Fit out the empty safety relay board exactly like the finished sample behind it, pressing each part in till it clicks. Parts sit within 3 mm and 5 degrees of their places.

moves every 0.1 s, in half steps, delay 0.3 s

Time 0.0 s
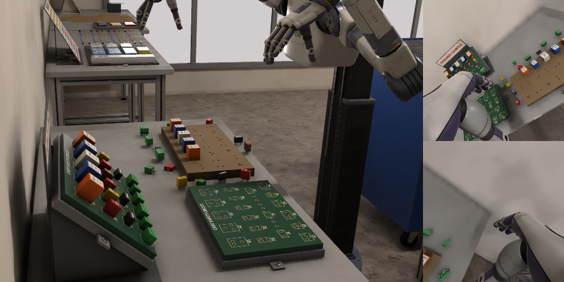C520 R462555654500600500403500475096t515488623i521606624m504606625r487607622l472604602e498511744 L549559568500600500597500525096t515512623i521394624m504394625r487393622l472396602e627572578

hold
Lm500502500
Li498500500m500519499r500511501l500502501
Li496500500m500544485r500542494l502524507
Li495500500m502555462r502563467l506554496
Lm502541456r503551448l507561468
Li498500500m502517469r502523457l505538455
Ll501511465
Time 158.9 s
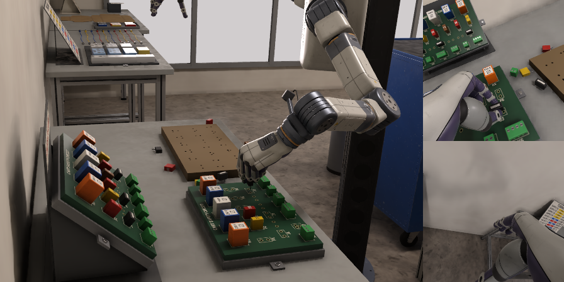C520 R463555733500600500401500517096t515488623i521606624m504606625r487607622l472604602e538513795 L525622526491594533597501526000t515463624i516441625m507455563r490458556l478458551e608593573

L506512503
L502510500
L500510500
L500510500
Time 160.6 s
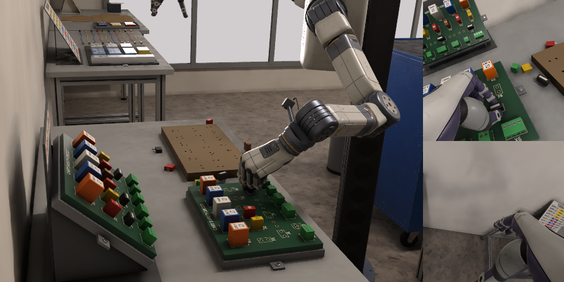C520 R463555733500600500401500517096t515488623i521606624m504606625r487607622l472604602e538513795 L526627527488594531595502530000t515463624i516441625m507455563r490458556l478458551e609596576

L500504500t502488496i502512496r500499500
L500496502t502489497
L500494502t502490497i502511496
Li502511497
Lt502490497
Li501510497
Lt502491497
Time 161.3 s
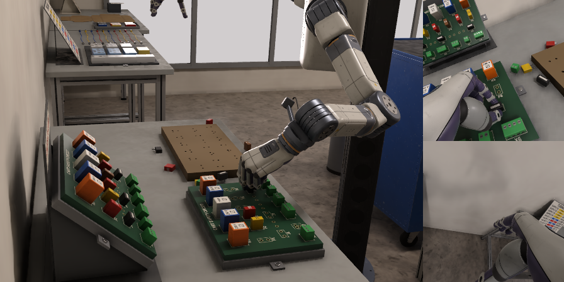C520 R462556732500600500401500517096t515488623i521606624m504606625r487607622l472604602e538513795 L526627527488594531595502530000t515463624i516441625m507455563r490457556l478458551e609596576

L500498500t501495499i501506499
Lt501500500i501500500
L500500500t500502500i500498500
Lt500504500i499496500
hold
Lt500503500i500498500m500500501r500500501l500500501
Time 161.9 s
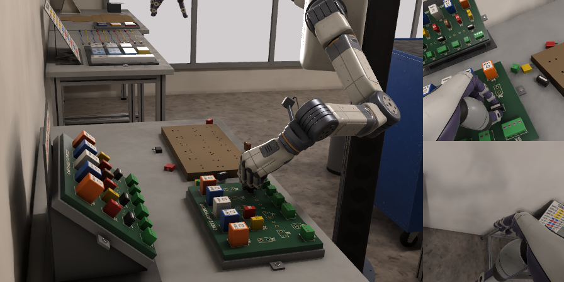C520 R463555733500600500401500517096t515488623i521606624m504606625r487607622l472604602e538513795 L526626527488594532595502530002t515464624i516439626m507455563r490457556l478458551e609596576

L500500500t500503500m500501505r500503503l500501503
Lm500501504r500502506l501503504
Lm499501507r500500504l500501504
Lm499499504r500500503l500501502
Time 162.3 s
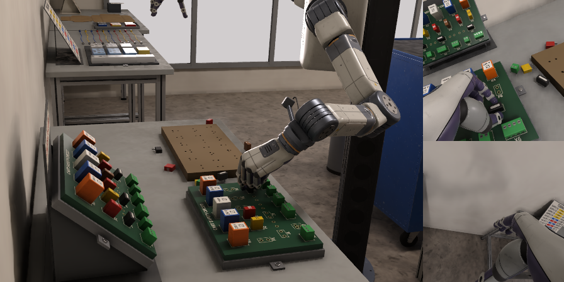C520 R463555733500600500401500517096t515488623i521606624m504606625r487607622l472604602e538513795 L526626527488594531595502530007t515468624i515436626m507455563r490457557l478458551e609596576

Lm499499504r500500502l500500502
L500498500i499501499m500500502
L500494500m500500502r500500502l501500502
L500486500m500500502r500500502
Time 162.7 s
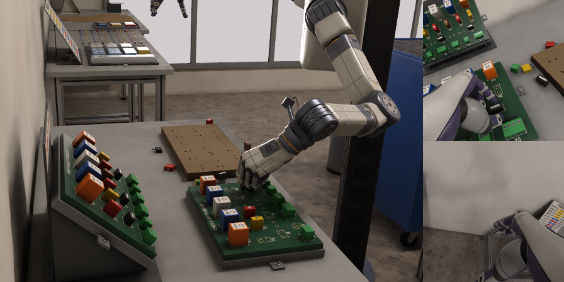C520 R463555733500600500401500517096t515488623i521606624m504606625r487607622l472604602e538513795 L526626527488594531595502530009t515469624i516436626m506456570r490459562l478460555e609596576

L500478500m500500502l500500502
L500472500r500500502l500500502
L500474500m500501501
L500484500r500501501
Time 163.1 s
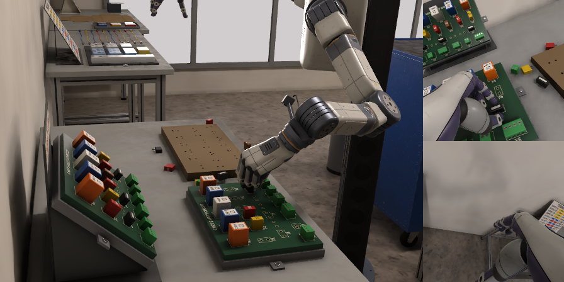C520 R463555733500600500401500517096t515488623i521606624m504606625r487607622l472604602e538513795 L526625527488594531595502530008t515469624i515437625m506456573r490459564l479461558e609596576

hold
hold
L493490511500496498500t501507500i500493500
L485482526498490496500t501509500i500491500
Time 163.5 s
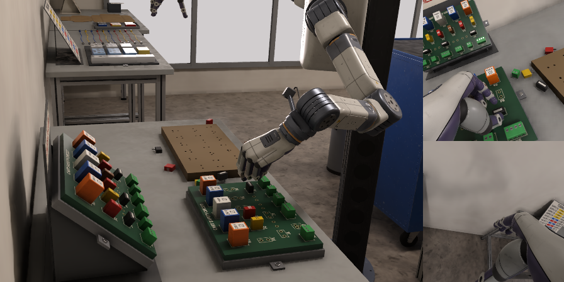C520 R463555733500600500401500517096t515488623i521606624m504606625r487607622l472604602e538513795 L526621527488594531595502530008t515469624i515437625m506457574r490459566l479461559e609594575

L469490556491480495500
L456504582487470494500t500504500
L447514597485466492500
L447518595485466492500
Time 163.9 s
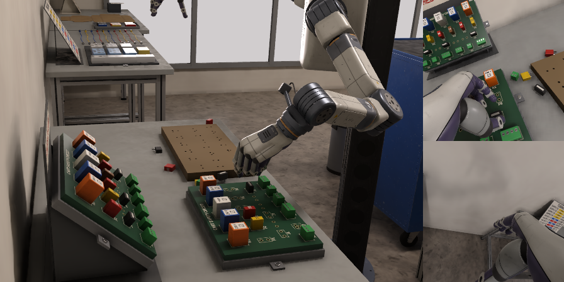C520 R463555732500600500401500517096t515488623i521606624m504606625r487607622l472604602e538513795 L524619530489595530594501534018t515476624i515430625m506457574r490460566l479461559e610594575

L455520578489472493500
L463522561491478495500
L479524539495486495500
L488522520498492496500
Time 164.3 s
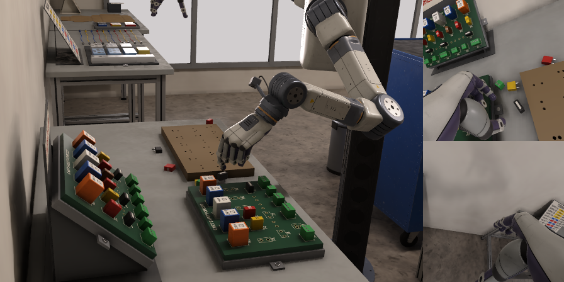C520 R463555733500600500401500517096t515488623i521606624m504606625r487607622l472604602e538513795 L515621547489598518584500554021t515478624i515428625m506457574r490460566l479461559e613599581

L497514506
hold
hold
hold
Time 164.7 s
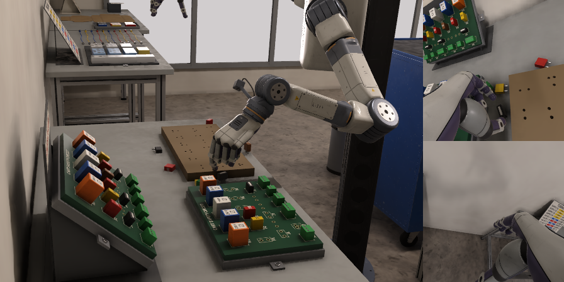C520 R463555733500600500401500517096t515488623i521606624m504606625r487607622l472604602e538513795 L511626554490599513579500561021t515478624i515428625m506457574r490460566l479461559e611603583

L502510500
L502518498500502502500
L502526498
L500524500
L500520502
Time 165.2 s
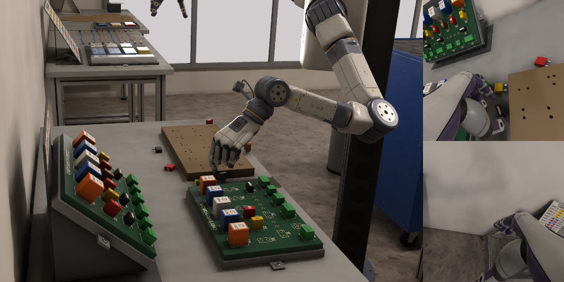C520 R463555733500600500401500517096t515488623i521606624m504606625r487607622l472604602e538513795 L511627554490599514579500561021t515478624i515428625m506457574r490460566l479461559e611603584

L498512500
L500506498
hold
hold
